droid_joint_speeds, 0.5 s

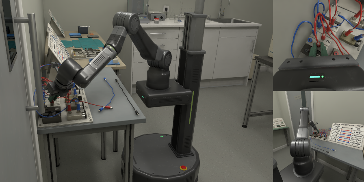R joints -40 62 53 -41 74 110, 693 289 76, 36 -51 -78, -81 -58 0, 13. Torso joints 364. Base. Camera 651 1490 590, -27 -89 -38, -96 28 4

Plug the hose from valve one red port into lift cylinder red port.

[-0.05, -0.05, -0.03, 0.03, 0.09, -0.02, 0.79, 0.001, 0.000, 0.000, 0.000]
